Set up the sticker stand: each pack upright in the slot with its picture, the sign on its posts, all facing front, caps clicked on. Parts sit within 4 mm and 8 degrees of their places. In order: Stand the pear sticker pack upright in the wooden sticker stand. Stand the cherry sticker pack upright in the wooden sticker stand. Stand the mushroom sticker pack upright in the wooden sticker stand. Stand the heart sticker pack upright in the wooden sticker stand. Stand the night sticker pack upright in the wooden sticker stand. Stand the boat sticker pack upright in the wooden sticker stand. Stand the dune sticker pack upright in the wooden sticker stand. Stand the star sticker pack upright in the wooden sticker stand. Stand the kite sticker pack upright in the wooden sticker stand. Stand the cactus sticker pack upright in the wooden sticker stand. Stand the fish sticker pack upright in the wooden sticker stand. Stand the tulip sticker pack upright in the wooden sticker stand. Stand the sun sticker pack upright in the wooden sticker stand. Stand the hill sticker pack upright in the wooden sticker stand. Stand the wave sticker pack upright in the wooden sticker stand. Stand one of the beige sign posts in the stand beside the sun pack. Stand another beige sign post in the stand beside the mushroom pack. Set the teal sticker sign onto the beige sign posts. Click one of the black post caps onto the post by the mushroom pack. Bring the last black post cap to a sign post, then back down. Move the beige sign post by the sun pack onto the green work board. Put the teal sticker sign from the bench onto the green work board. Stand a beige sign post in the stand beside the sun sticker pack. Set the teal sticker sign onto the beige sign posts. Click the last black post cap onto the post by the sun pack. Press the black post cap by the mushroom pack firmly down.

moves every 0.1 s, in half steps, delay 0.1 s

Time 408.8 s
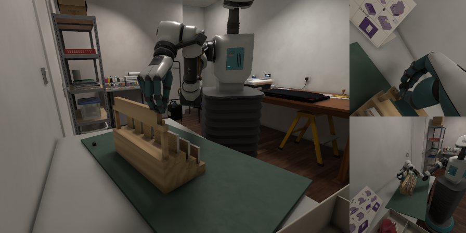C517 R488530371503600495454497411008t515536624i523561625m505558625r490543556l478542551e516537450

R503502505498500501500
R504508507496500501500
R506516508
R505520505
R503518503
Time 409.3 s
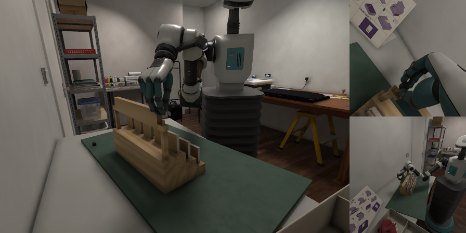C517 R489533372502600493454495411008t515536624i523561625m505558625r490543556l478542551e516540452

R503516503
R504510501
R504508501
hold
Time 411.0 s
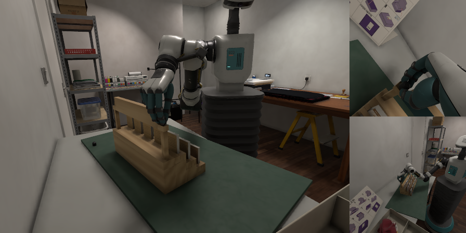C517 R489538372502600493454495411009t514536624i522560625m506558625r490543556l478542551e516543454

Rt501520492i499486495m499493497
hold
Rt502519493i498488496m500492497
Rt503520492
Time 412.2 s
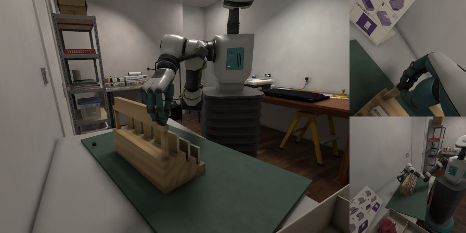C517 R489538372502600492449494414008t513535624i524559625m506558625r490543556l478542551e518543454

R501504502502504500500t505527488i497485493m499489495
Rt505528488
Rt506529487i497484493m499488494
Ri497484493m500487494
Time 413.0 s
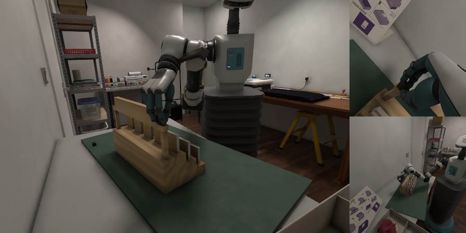C517 R489539372502600492448494415012t513533624i524560624m505560625r490543556l478542551e518543454

R501498502t501490500i500510500m501511500r500499502l500499501
R501486502t502489500i500512500m501511500r500497503l501497503
R503468503t502493501i500507501m500507501r500498506l501498505
R506450501i500501501m500502501r500499504
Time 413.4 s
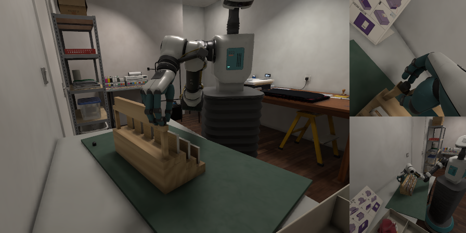C517 R489537372503600492448494415032t514524624i524571625m506570625r490540559l479539554e518543454

R505432503
R503416505r500500502l500500502
R500420506502500500500
R501436504501500502500r500500502l500500502
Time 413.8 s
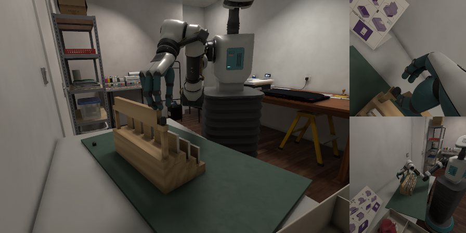C517 R489522372503600492448495415032t515523625i524570625m506570625r490540563l478539557e518535448

R501462504r500500502
R503482503r500500502l501500502
R503492503502500500500r500500502
hold
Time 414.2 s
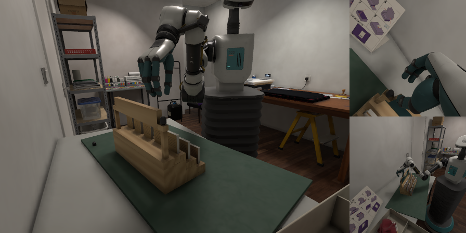C517 R489519372502600493448495415032t515523625i524570625m506570625r490540565l479539559e518532446

hold
hold
hold
R504498501
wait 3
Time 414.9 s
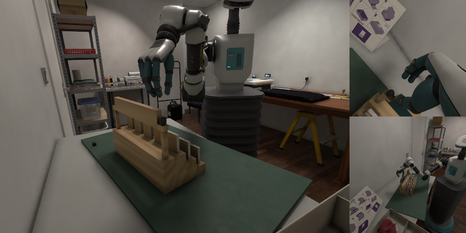C517 R489519372502600493448495415032t515523625i524570625m506570625r490540566l479539559e518532446

B499500500
B490501500
B475503501
B460506502
B451507502
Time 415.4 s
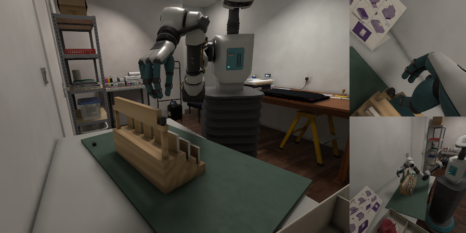C517 R490521376502600494448496415032t515523625i524570625m506570625r490541566l479539559e520532454

B450507502
B459506501
B474504501
hold
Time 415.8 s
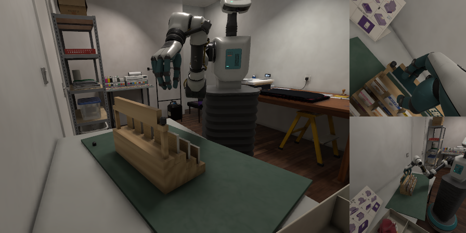C517 R495518399501600492448494415032t515523625i524570625m506570625r490541566l479539559e524532471

hold
hold
hold
hold
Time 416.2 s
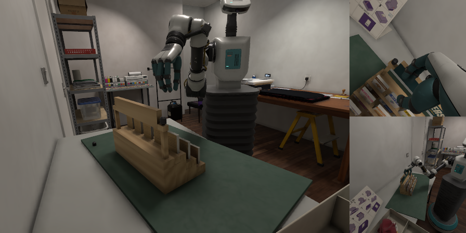C517 R495521395502600494448496414032t515523625i524570625m506570625r490541566l479539559e524532470

hold
hold
hold
hold
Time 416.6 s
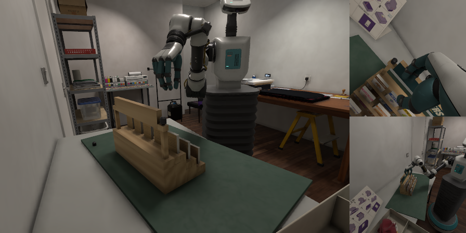C517 R495519398502600493448495414032t515523625i524570625m506570625r490541566l479539559e524532471

hold
hold
R493496513
R478500521502500500500
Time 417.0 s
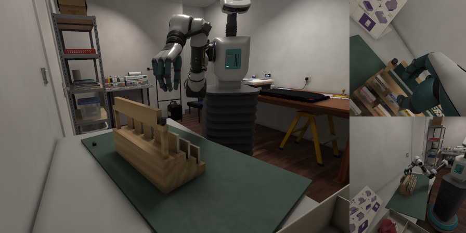C517 R495520397502600493448495414032t515523625i524570625m506570625r490541566l479539559e523532471

R454504536
R431506550504502499500
R406504569506502501500
R389500579508500502500
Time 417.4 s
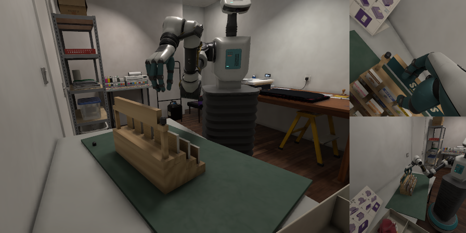C517 R482521406502600496448497415032t515523625i524570625m506570625r490540566l479539559e510534477

R380498583507498504500
R378496580505498505500
R379500576504500507500
R382504575504500507500
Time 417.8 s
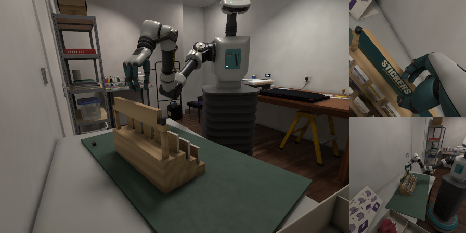C517 R461522419499600499449499414032t515523625i524570625m506570625r490540566l479539559e483532495

R382516573507502506500
R383528571507502506500
R387550562507502504500
R393568553507500504500
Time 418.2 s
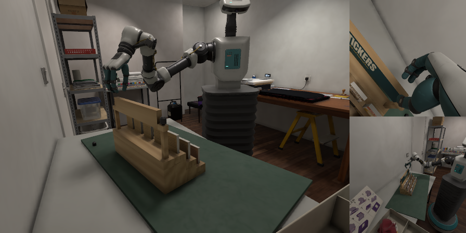C517 R435528434494600505448501415032t515523625i524570625m506570625r490540566l479539559e463519522

R402590543506498500500
R411602535503498497500
R415614534500498494500
R418618537496500493500
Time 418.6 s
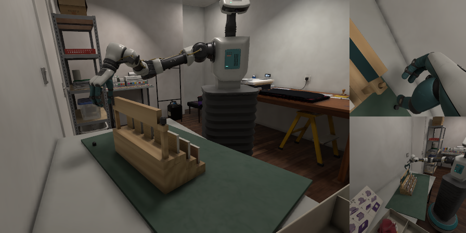C517 R419545441496600508449505414032t515523625i524570625m506570625r490540566l479539559e458510534

R425618543491500494500
R432614549488500497500
R440602551487500501500
R451584545487500503500
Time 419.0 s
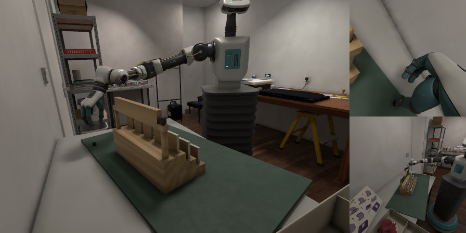C517 R404568449500600503449502414032t515523625i524570625m506570625r490540566l479539559e459513538

R468568535491500504500
R482552522
R495534511498500501500
R501518502
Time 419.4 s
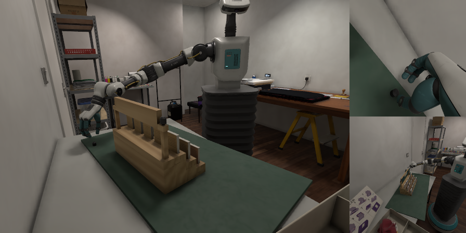C517 R397581454499600497449497414032t515523625i524570625m506570625r490540566l479539559e461519538

R504504501
hold
hold
hold
hold
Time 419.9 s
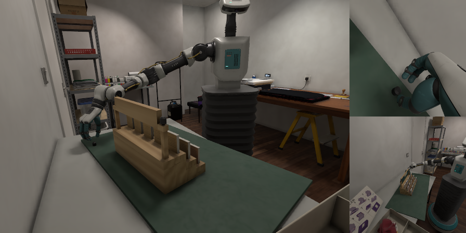C517 R397583454499600497449497414032t515523625i524570625m506570625r490540566l479539559e461520538

hold
hold
R505494503
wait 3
R504504501
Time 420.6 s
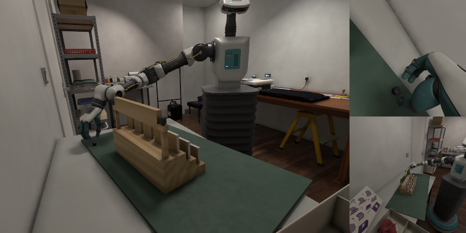C517 R397583455499600497449497414032t515523625i524570625m506570625r490540566l479539559e461520538

R504512501
R504524501
R503526503500502502500
R505526503
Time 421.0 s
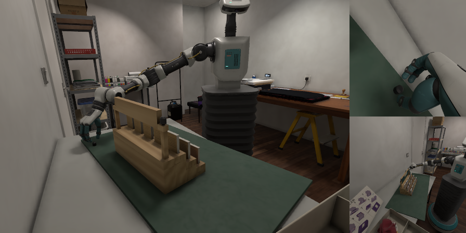C517 R397588454498600497449496414032t515523625i524570625m506570625r490540566l479539559e463524536

R503520503
R504514501
R504508501
hold
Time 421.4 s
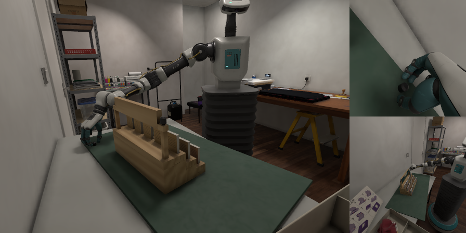C517 R397591455498600497449496414032t515523625i524570625m506570625r490540566l479539559e464527535

hold
hold
R504494501502500500500t500507500i500494500m500494500
R504494501501500502500t500513500i500488500m500488500
R504496501501500502500t500512500i500488500m500488500
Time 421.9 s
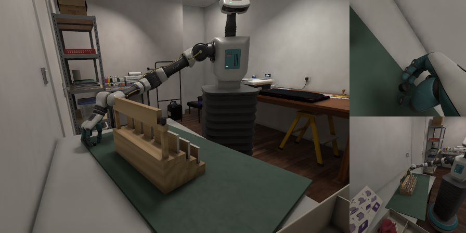C517 R397591455498600497449496414020t515529625i524564626m506565626r490540566l479539559e465527535

R504496501501500502500t501508498i499496499m500496499
R504496501501500502500t502517494i498493497m500493496r500500498l500500498
R504494501501500502500t503526489i498489495m499489494r500500497
R504490501501500502500t503526489i498486495m499488494l501500497
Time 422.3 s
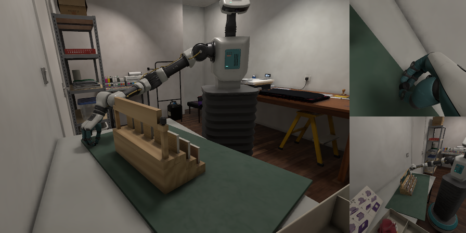C517 R397591454496600498449496414009t516536624i524560625m506560625r490540563l479539558e465527535

R506480501i497485494m499487494r500500497
R508466500502502500500r500500497l501501497
R512448493502502499500
R522430485505506495500t502524490r500500497l500500498
